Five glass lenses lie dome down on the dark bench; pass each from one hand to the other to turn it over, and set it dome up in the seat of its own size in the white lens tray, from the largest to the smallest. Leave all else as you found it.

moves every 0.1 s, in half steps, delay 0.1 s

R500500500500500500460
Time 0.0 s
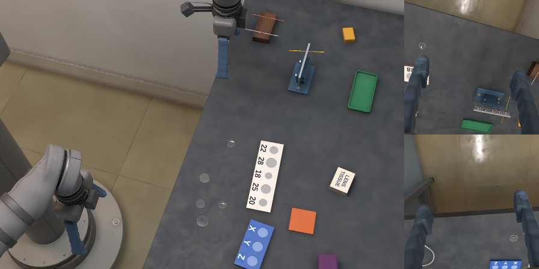C559 R421805374500600500523500597124e359747318 L500795480500600500522500597124e446747542

R510502502501490497460 L500500500500518500500
R522506505502476495460 L500500500500546500500
R544512508504462494500 L500500500500580500500
R561516513505456491500 L500500500500610500500
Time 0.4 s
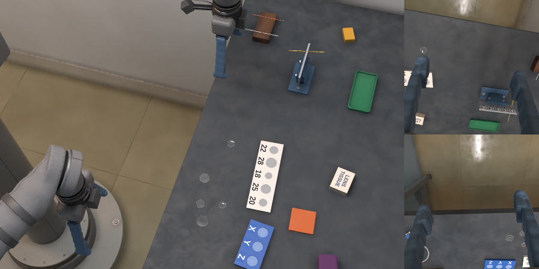C559 R423806375502600501515499599121e360748318 L500795481500600500536500593124e446748542

R577520517505454491460 L500500500500628500500
R582522519505454491482 L500500500500636500500e500536487
R584524518504454489500 L500502500500638500500e500540482
R584526518504454489500 L500502500500640500500e499532485
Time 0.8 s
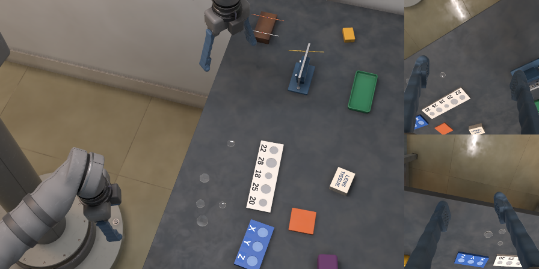C559 R435809377505600505488496599068e365754323 L500795481500600500589500545124e446752540

R584526518504452489500 L500500500502640499500e499522489
R584526518504452489500 L500500500502640499500e500508496
R584526518504452489500 L500500500500628500500e501506497
R584526518504454489500 L500500500500612500460e500498500
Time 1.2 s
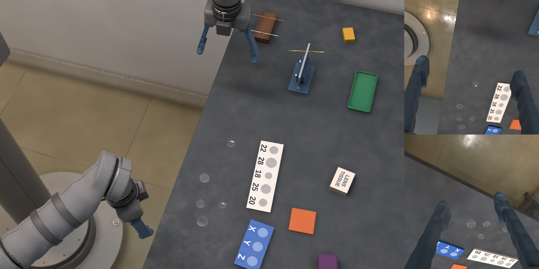C559 R449813380508599509461494592068e372762331 L500795481500600500594500466124e446756538

R583528521504454489500 L504500489494580496460e499508498
R583528521504454489500 L510502471488548493460
R582530519503454488500 L520504440477522489500
R582530519503454488500 L530508408469512486500
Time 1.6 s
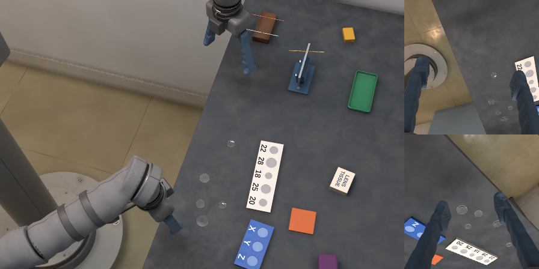C559 R463818383509599515437494578068e380767341 L501795478501600496569496428117e446758538

R580534520503454488500 L536508385463510482460
R578538520504454489500 L538508376460510481460
R564538518504454489500 L536506390462508480470
R543532515504454489500 L527504416467506482500
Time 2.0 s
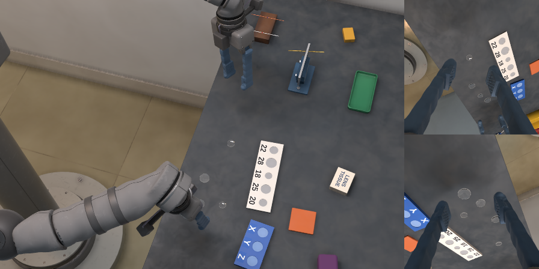C559 R476824387510597520418496558068e388768354 L506796459509596475563475427040e446766530

R524522509504464489500 L518502449476504487500
R511512504501478493500
R505504502
hold
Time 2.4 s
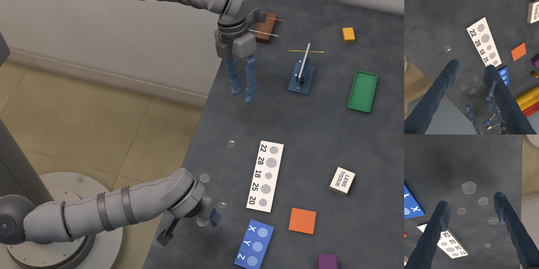C559 R481828388510597524409499541068e391768362 L509797451514592463560462429038e445773526

R500500500499500498500
hold
hold
R504524509500500500464
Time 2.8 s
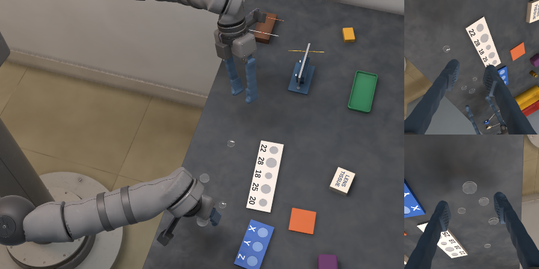C559 R481828388510597523408500540068e391768362 L509797451515592462560462429038e444774526

R510550515
R509568520
R509564514
R505548506
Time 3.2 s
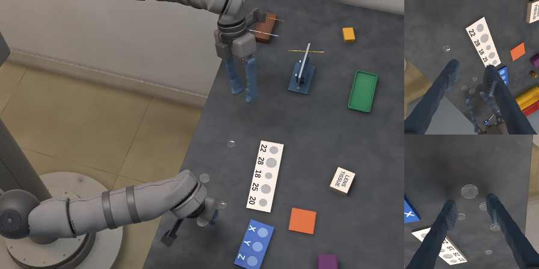C559 R482835391510597524408499540034e392770365 L509797451515592462560462430038e444774526

R502534504
R500520500
R500512500
hold
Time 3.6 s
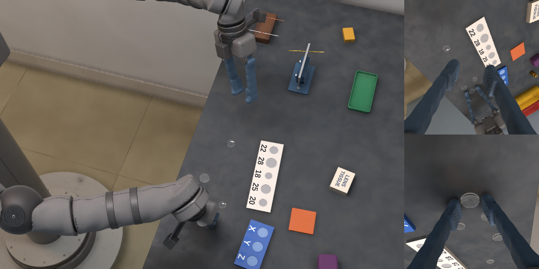C559 R482841391510597523408500540032e393771369 L509797451515592462560462429038e444774526

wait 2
R500502500
R500500500502500499490
R500500500502500499490
R500500500500500500490
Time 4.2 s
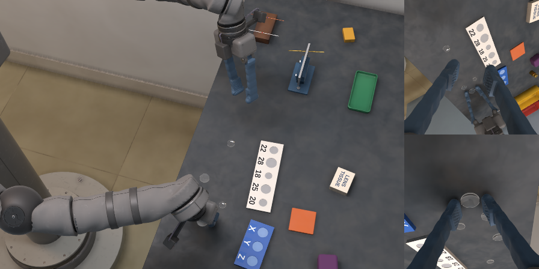C559 R482841391510597524408500540032e393772368 L509797451515592462560461430038e444774526

hold
R503500501500500500497
hold
hold
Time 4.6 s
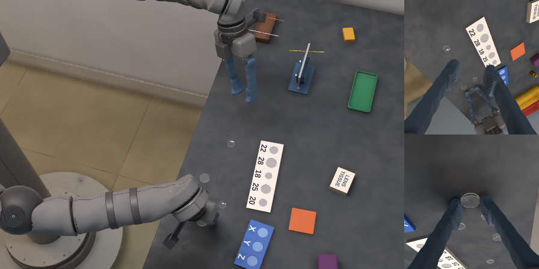C559 R482841391510597524408500540027e393772368 L509797451515592462560462430038e444774526

R500500500
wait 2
R500486500514502491500 L497500495491504495500
R501472502528504484500 L496500491480506492500
R503450501538506478500 L492502484470508488500
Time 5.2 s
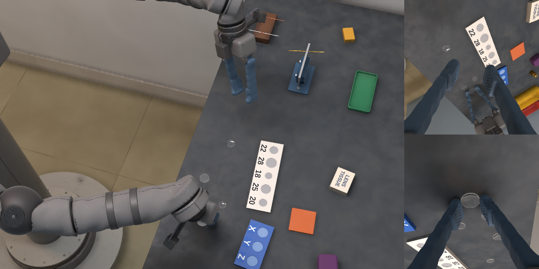C559 R482840391511596525408500540027e392772368 L509797450515591462559461430038e444774526

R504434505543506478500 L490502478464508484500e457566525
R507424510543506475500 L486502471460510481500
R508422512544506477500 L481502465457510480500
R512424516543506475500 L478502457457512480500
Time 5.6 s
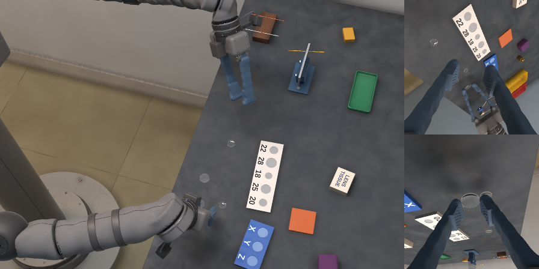C559 R483831392525586545410503544027e384778356 L508797447520581444552443436038e438784530

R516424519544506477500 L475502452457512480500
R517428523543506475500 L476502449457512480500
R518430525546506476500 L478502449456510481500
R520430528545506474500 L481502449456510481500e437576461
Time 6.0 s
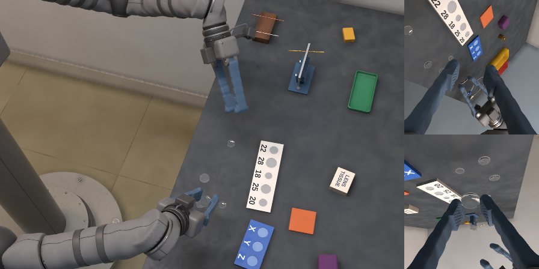C559 R485818395538568563412504548027e378784352 L504797439523562425540424449038e429796531

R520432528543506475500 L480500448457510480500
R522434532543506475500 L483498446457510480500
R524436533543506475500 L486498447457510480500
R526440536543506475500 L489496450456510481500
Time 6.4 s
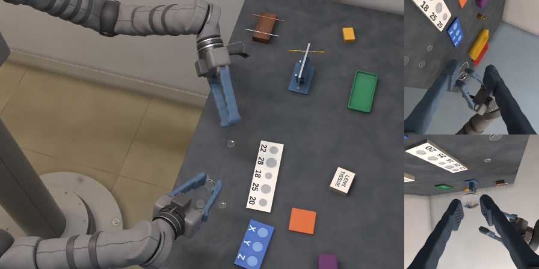C559 R489806400548544576415504552027e375790354 L500797430523539411528410468038e419808524

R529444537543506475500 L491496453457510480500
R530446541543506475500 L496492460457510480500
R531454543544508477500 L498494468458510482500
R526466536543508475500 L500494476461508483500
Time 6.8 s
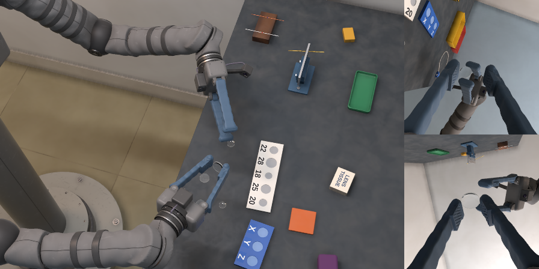C559 R494796406555516582417503555027e375795362 L499797422520513403517402490038e411815513

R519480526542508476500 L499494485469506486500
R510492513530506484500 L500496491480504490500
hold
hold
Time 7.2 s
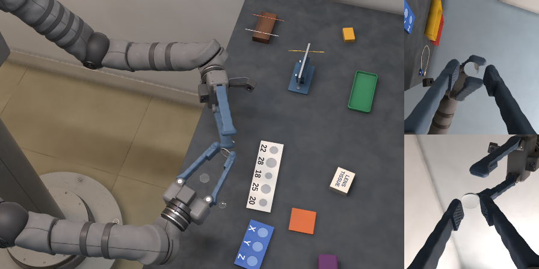C559 R497792411559490580419500559027e377799373 L499795419516492402508401509038e409817505

hold
hold
L504496476509500496500
L508492456518502491500
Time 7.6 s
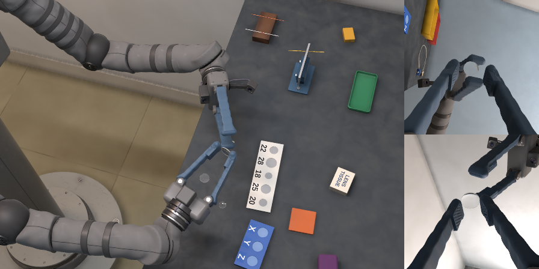C559 R497792411559487580420500559027e377799374 L499795419516491402507401511038e409817504

L509490449
L507494459
L504500476504500498500
L502498486
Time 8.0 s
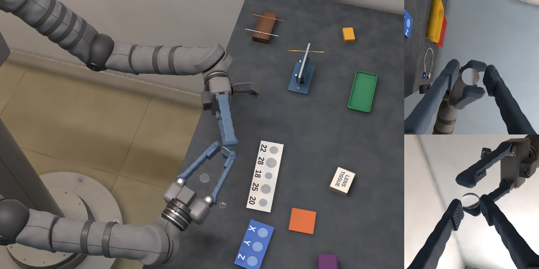C559 R497792411559487580420500559027e377799374 L500794411514498401504400503038e413815502

hold
hold
hold
L500502500500500500486
hold
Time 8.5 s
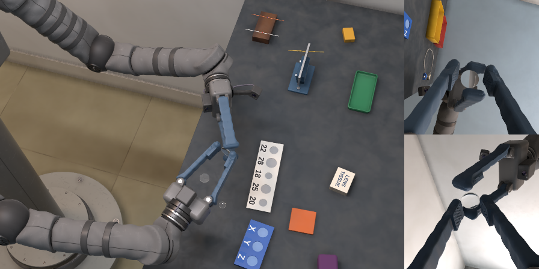C559 R497792411559487580420500559027e377799374 L500794410514498401503400503038e413814500

hold
hold
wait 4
R500500500500500500508
hold
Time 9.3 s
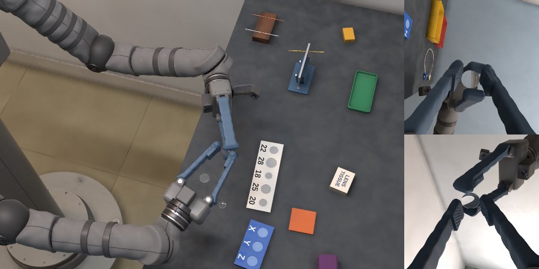C559 R497792411559487580420500559027e377799374 L500794410514498401503400503027e413814500

hold
hold
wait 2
R499500498 L502500504
R496498497 L505504511
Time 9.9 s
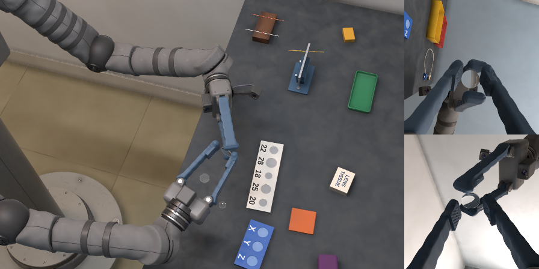C559 R497792411559487580420500559035e377799374 L500794410514498401503400503027e413814500

R495500494496500502500 L510510522506498495500
R491502491488500508500 L513518532520498486500
R486504484478498515500 L514524538533498480500
R482508480470498521500 L514530538541498474500
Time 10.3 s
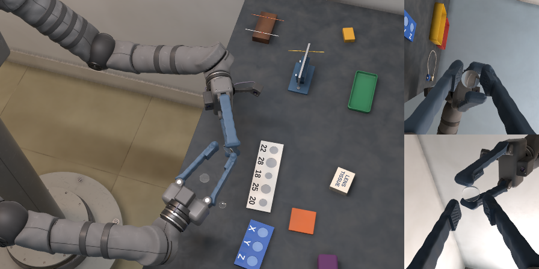C559 R497792410559490580420500559035e376800372 L501796413515501401500400499027e414814503

R475514476465500525500 L511534537543496473500e514490538
R469524477462500527500 L511536537543496473500e509492533
R466532480460500528500 L508536536543496473500
R467542487460498528500 L508538536543498473500
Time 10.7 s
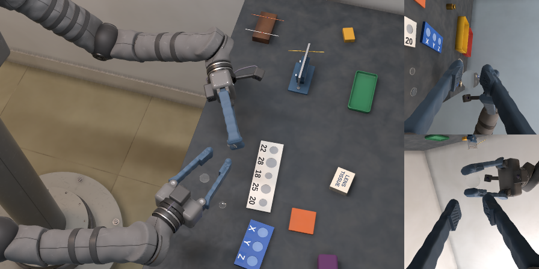C559 R493794407559513580420500559035e372798362 L503801419519522404485404476027e416812509

R469548495461498530500 L509538533543498473500
R472552502461498530500 L508540531543496475500
R477552507460500528500 L508540531543496475500
R478552510460500528500 L507542530543496473500
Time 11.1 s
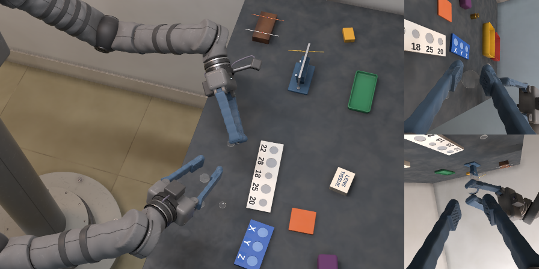C559 R488801406554540574419500559035e371794353 L505808425525541412472416453027e418811515

R482554513460500528500 L510542531541498474500e497500512
R483554515461498530500 L508542527541498474500
R485552516461498530500 L510542526543496473500
R487552515460500528500 L511544523543496473500
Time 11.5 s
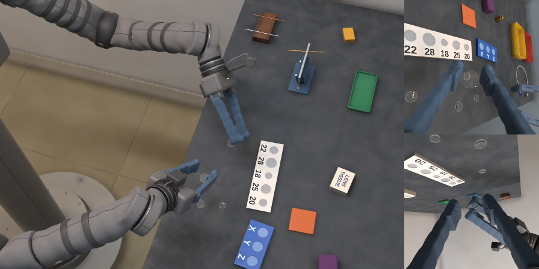C559 R484811408546564562419500559035e375788351 L506815430534556425461435434027e417811518

R489548514460500528500 L515544522543496473500
R491544513460500528500 L516544519543496473500e496506491
R492536511461500530500 L518546514543496473500e494506483
R494532507460500528500 L519546507543496473500e495508476
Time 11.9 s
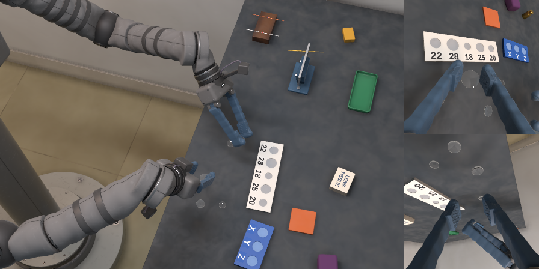C559 R482819410533582546419500559035e382780355 L509822434546567441454461420027e417811518

R496524502462500527500 L521540501543496473500e499504474
R498516501466500523500 L517528499543496473500e502504471
R497506499475500516500 L511516495534498477500e501502473
L505506497522498485500
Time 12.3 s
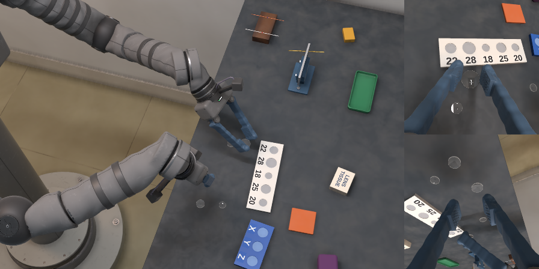C559 R481824411519594527419500559035e391771364 L512829435558571459452489413027e416812514

hold
hold
L499500498
hold
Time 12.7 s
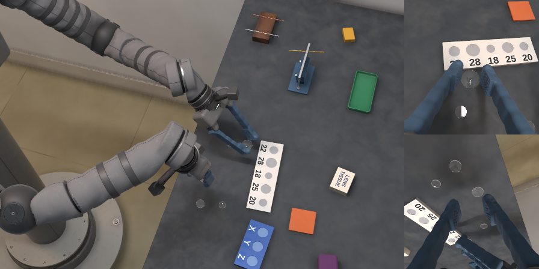C559 R481824411516597521419500559035e393769368 L513830434563570466452500412027e416812512

hold
L509502496
L520506491
L539510479
L554516470
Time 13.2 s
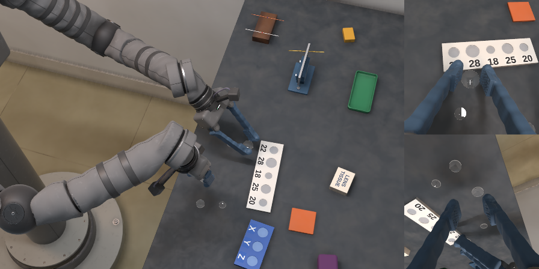C559 R481824411516597521419501559035e393769368 L514830434562570466452500412027e417812511

L565522465
L565528465
L552528473
L535522481
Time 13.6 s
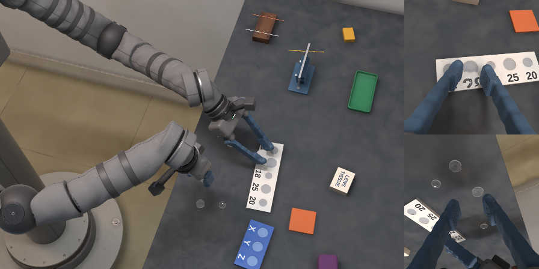C559 R481824411516597521419501559035e393769368 L523834428562571467452500412027e423807505

L518516491
L507510497
L502506499
hold
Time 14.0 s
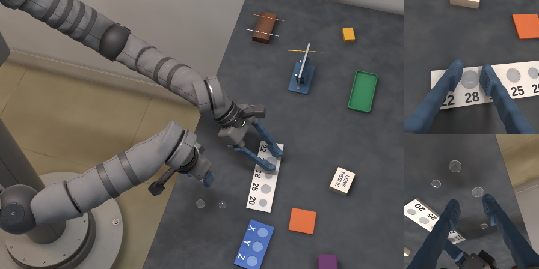C559 R481824411516597521419501559035e393769368 L528837426562571466452500412027e425805502

hold
hold
L501498502
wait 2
L500500500
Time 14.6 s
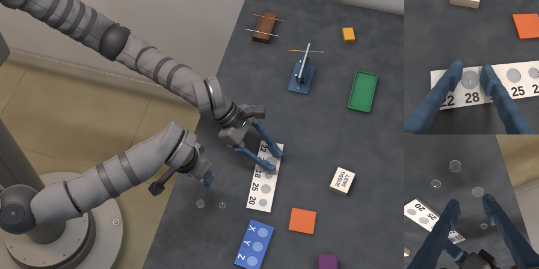C559 R481824411516597521419501559035e393769368 L528837426562570466452500412027e425805502

hold
hold
L498502501500500500504
hold
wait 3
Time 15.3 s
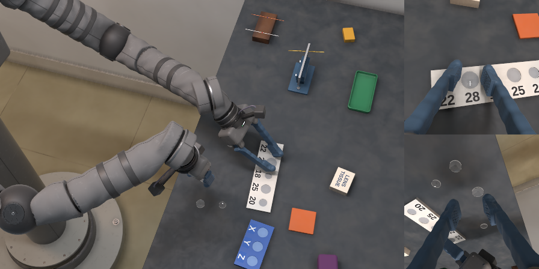C559 R481824411516597521419501559035e393769368 L528837426563570466452500412031e425805502

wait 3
R501504502 L500486500e499500494
R503508505 L498466501498500501500e502498495
R503514512 L492432497492500506500e507492497
R504518518 L484402494483502510500e514486502
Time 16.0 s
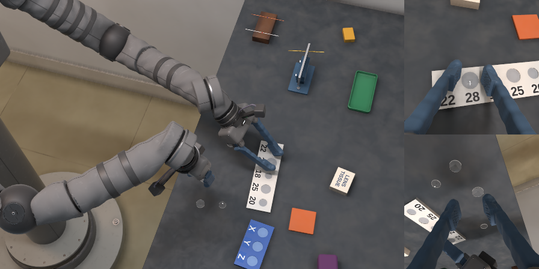C559 R481824411516597521419500559035e393769368 L528835426562570466452500412031e425805502

R505522524 L473382490475502516500e517484503
R506526526 L464376490467504520504e517484503
R506526526500500500500 L455376488465504523500
R506524522 L452382487463504524500
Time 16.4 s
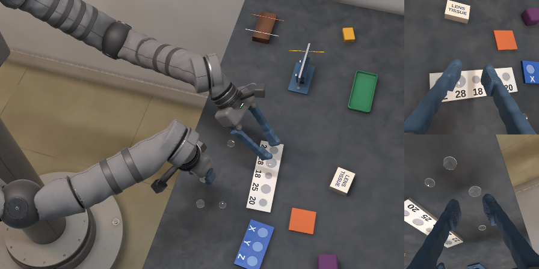C559 R482828415515597521419500559035e394770371 L524818425557570457452486413031e427803502

R504518518 L457404489466502523500
R503512512500500500500 L469434490472502520500
L482464495482502513500
hold
